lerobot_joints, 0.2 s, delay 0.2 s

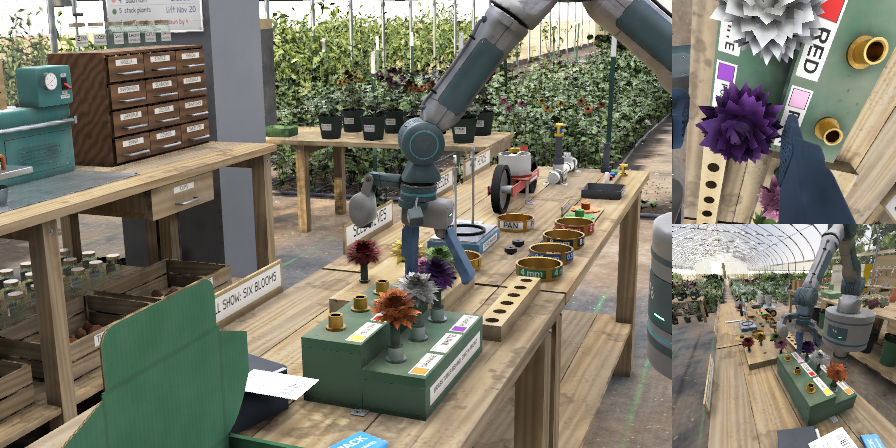R joints -3 42 101 -3 34 118, 603 28 146, 5 -3 -100, 93 -37 6, 90. Torso joints 271. Base. Camera 642 1566 613, 6 -97 -23, -100 -6 -3
{"j1.pos": -3.5, "j2.pos": 42.1, "j3.pos": 101.0, "j4.pos": -3.1, "j5.pos": 33.9, "j6.pos": 118.1, "grip.pos": 100, "t1.pos": 270.9, "forward.pos": 0.0, "left.pos": 0.0, "turn_left.pos": 0.0}

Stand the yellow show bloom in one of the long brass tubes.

{"j1.pos": -3.2, "j2.pos": 42.7, "j3.pos": 99.7, "j4.pos": -3.0, "j5.pos": 34.6, "j6.pos": 117.6, "grip.pos": 100, "t1.pos": 270.9, "forward.pos": 0.1, "left.pos": 0.1, "turn_left.pos": 0.0}
